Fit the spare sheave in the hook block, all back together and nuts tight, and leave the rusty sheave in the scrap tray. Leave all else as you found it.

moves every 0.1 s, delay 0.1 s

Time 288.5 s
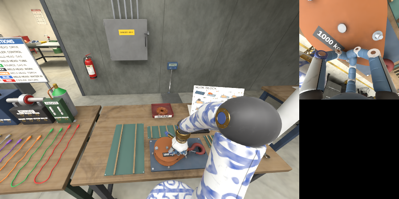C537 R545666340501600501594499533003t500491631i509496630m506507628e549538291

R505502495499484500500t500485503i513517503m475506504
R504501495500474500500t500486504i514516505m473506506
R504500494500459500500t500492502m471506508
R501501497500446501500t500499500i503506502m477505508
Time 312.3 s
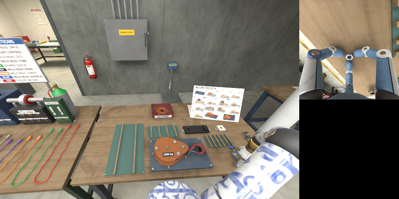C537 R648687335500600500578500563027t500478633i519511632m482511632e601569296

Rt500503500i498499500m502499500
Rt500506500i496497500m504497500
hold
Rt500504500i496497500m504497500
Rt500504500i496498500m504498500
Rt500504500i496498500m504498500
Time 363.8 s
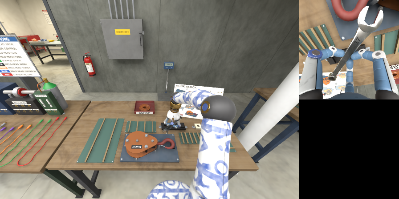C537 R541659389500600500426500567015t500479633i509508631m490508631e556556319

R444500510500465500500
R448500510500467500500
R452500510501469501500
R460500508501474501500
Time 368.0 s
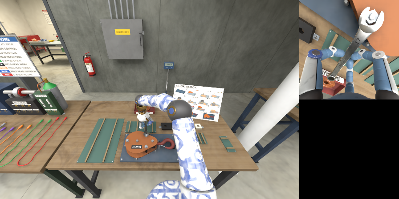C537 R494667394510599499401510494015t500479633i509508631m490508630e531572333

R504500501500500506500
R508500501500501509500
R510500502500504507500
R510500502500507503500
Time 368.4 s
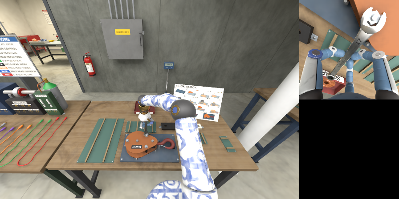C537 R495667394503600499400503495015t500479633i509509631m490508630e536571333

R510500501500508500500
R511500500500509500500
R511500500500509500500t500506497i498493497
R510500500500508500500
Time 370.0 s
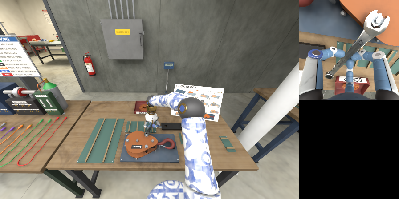C537 R506668392500600499407500538015t500480632i508510631m490509630e541566330

R508500498500507500500
R506500498
hold
hold
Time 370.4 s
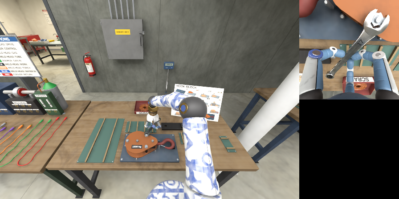C537 R508668391499600499412500547015t500480632i509510631m491509630e542564329

hold
hold
R506499499500505500500
R509499497500509500500i499489496m501498499
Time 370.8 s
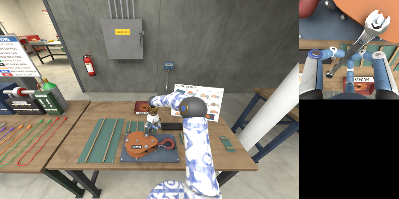C537 R509668391499600499412500547014t500480632i509510631m491509630e542564329

R510499495500511500500
R511500494500511500500
R511500493500511500500
R511499493499511500500t500507498i497488495m502496499
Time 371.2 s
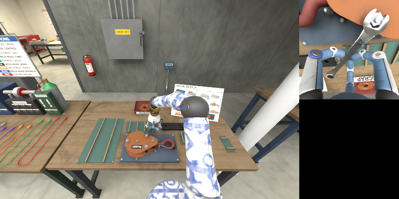C537 R511668389499600500420499560014t500481632i509510631m491509630e542562327

R510500494499509499500
R508500495500506499500
R506500496500503500500
hold
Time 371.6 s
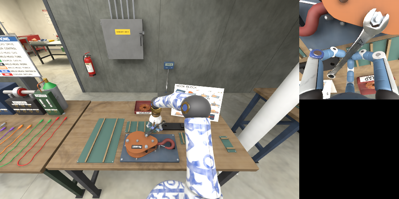C537 R513668388500600500429500570014t500482633i509511632m492510631e542560325

hold
hold
R506499495500504500500
R509500493500509500500
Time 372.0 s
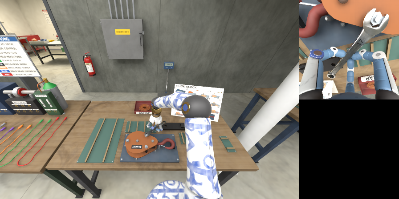C537 R514668387499600499429500571014t500482634i509511632m492510631e542560325

R510500491499511500500
R509500490499511500500
R507500493500507500500
R505500495
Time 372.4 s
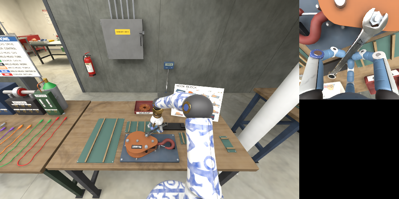C537 R516668385499600499441500581014t500482633i509511632m492510631e542558323

hold
hold
R506500493499504499500
R507500491499508500500
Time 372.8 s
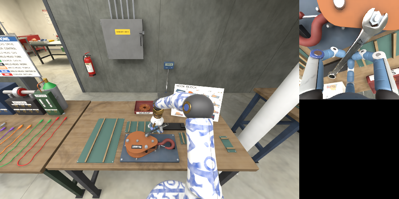C537 R516668385499600500443500582014t500482633i509511632m492510631e542558323

R506500492500506500500
hold
Rt500506496m500494499
hold
R504500496499501500500
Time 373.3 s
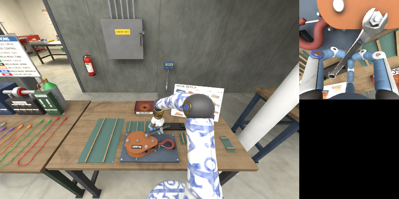C537 R517668383499600500449500586014t500482633i509511632m492511631e542557321

R505500494499504500500
R506500491500507500500
R506499492500505500500
R504500494
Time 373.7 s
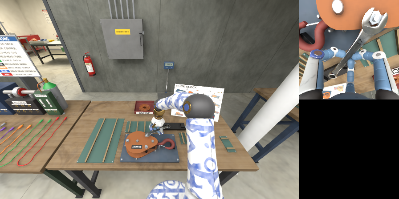C537 R517668382499600500454500589014t500482633i509511632m492511631e542556321

hold
hold
R504500493500503500500
R505500492500505500500i496488494
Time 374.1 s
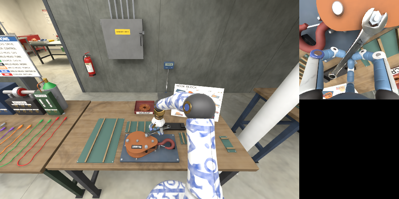C537 R518668382499600500455500589014t500482633i509511632m492511631e542556320

R505500492499504500500
R504500494
Rt500507496i494491496m503492497
hold
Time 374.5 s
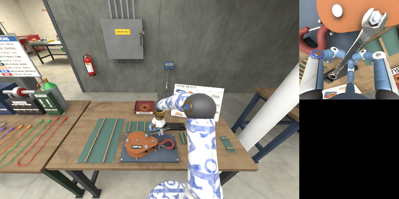C537 R518668381499600500460500592014t500482633i509511632m492511631e542555320

hold
R504500494500502499500
R504500493500504499500
R504500493t500503499i497490497m500492498
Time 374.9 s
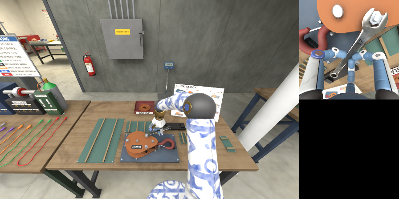C537 R518668380499600500462500592014t500485632i508513633m492513632e542555319

hold
Ri497490496m501491496
Rt500503498i497489496m502491496
R503500495499501500500
R504500494499503500500m501491497
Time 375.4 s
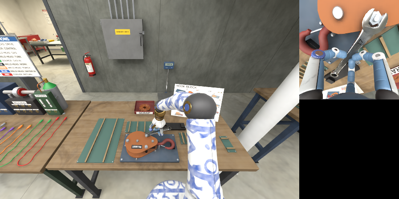C537 R519668380499600500463500593014t500485632i507513632m492513633e541554319

R504501492500504500500
R504501492500503500500t500504498i497489496m502490496
hold
Rt500505498i495488495m504489495
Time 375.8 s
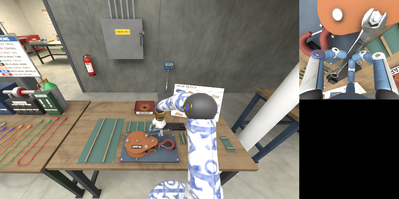C537 R519668379499600500467499594014t500485632i507513632m492513633e541554318

hold
hold
R503500493499503499500
R504500492499505499500
hold
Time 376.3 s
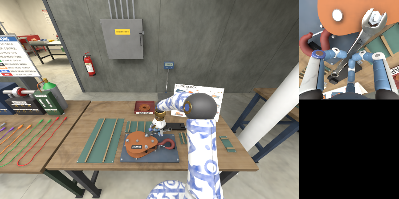C537 R519667379499600500470500595013t500486632i507513633m492513633e541554318

R503501494500501500500
R503501494
hold
hold
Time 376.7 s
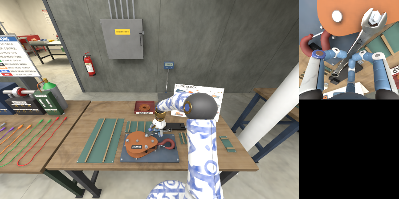C537 R519668378499600500471499596013t500486632i507513633m492513633e541553318

hold
R502501496
hold
R502500497
hold
R502500498
hold
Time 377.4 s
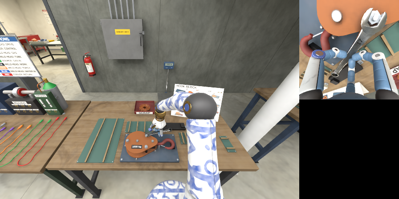C537 R519668379499600500471500596013t500485633i507513633m493513633e541554318

R501500499
hold
R501500499
R501500500500500500500
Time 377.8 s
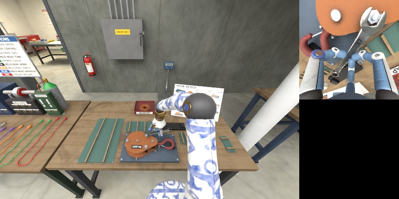C537 R519668379499600500471500596013t500485633i507512633m493512633e541554319

R501500500
R501500500
R501500501
R500500501
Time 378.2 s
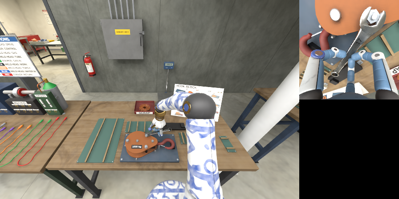C537 R519668380499600500471500596012t500484633i507511633m493511633e541554319

R500500501
R500500501500500500500
R500499502
R500499502
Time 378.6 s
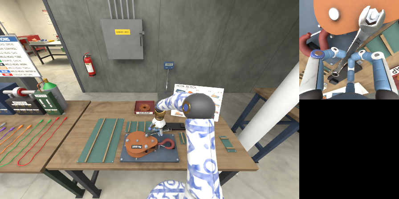C537 R518668380499600499471501596012t500483633i507510633m493511633e541555320

hold
R500500501
hold
hold
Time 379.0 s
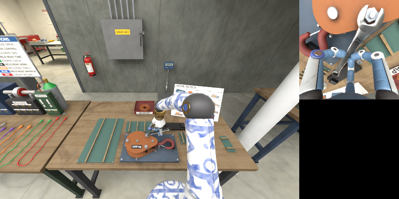C537 R518668381499600499471501596011t500482634i507509633m493510633e541555320

hold
hold
R501499501
R503499502
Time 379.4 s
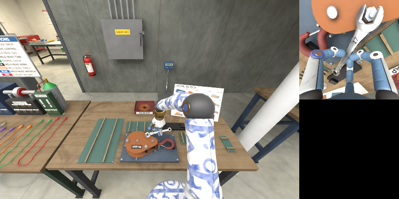C537 R518668381499600499471500596009t500481636i506506631m493507631e541555320

R504499502
R504499502
R504499503
hold
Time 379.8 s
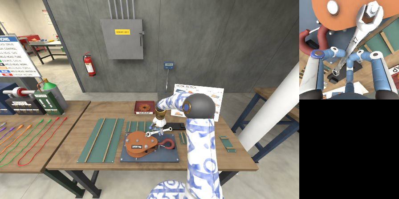C537 R520668382499600499471500596009t500481636i506506630m493507631e541555321

R502500501
hold
hold
hold
R502499502
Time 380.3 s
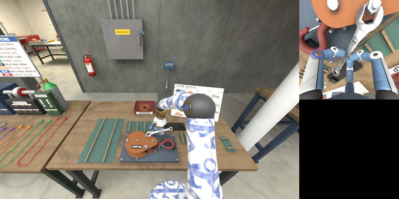C537 R521668382499600499471500596009t500481636i506506630m493507631e542556321

R504499503
R506500504
R506500504
hold
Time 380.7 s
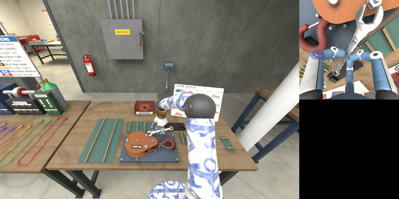C537 R522668384499600499471500596009t500481636i506506630m493507631e542556321

hold
hold
R500494500
R500487500
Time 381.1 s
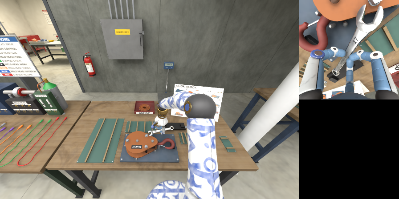C537 R523668384499600499471500596009t500481636i506506630m493507631e543556322

R500481500
R501478500
R506478499500502500500
R513479498500506500500
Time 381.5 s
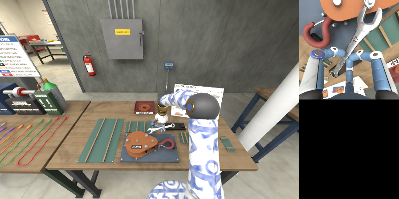C537 R523660384499600500471500596008t500481636i505506630m493506631e543554319

R526487496500513500500
R540496495500520500500
R550500494499525500500e517496491
R556499493499527500500
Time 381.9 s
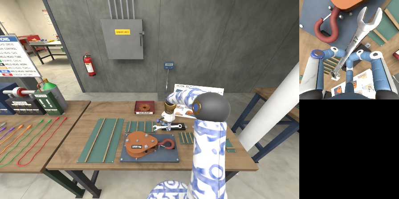C537 R537655382499600500494500600008t500481636i505506630m493506631e546550314

R557499492499528500500
R557499492499528499500
R557500492499527499500
R558500492499526499500
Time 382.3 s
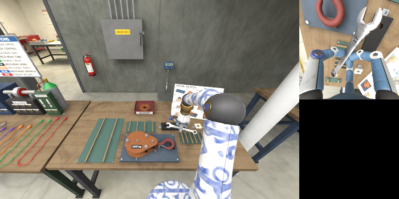C537 R561655379499600499535501594008t500481636i505506630m493506631e553549311

R558499493499526500500
R558499493499526499500
R557500493499524499500
R558500492498524499500
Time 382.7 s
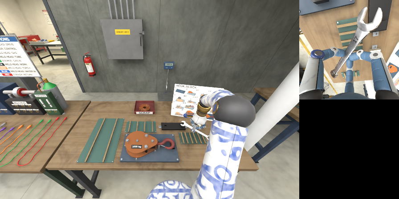C537 R586655376499600498568502574008t500481636i505506630m493506631e560550310

R558500492498524499500
R557500493499523499500
R557499492499523499500
R558499492498523498500
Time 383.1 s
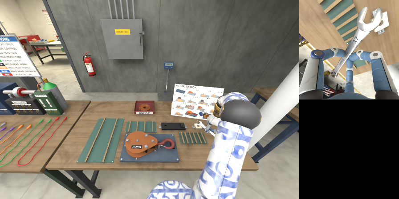C537 R611655372499600496589503546008t500481636i505506630m493506631e569556313

R558500492498523498500
R556501493499523498500
R554504493499522498500
R551509493499520498500
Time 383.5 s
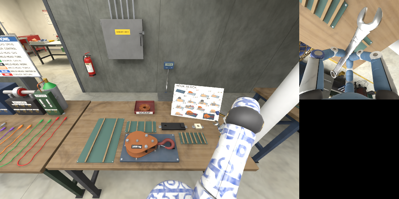C537 R635655369499600494599502512008t500481636i505506630m493506631e580566316

R537520495499515498500
R522529497500509498500
R509533499
R503533500
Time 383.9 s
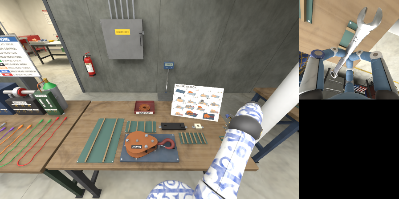C537 R649665366500600492600500493008t500481636i505506630m493506631e589579319

R500531500500500500500
R499528500
R499521500
R500514500
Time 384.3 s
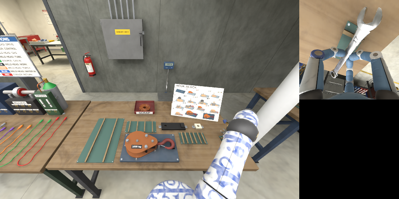C537 R649678366499600492600500493008t500481636i505506630m493506631e591586321

R500509500
R500507500
hold
hold
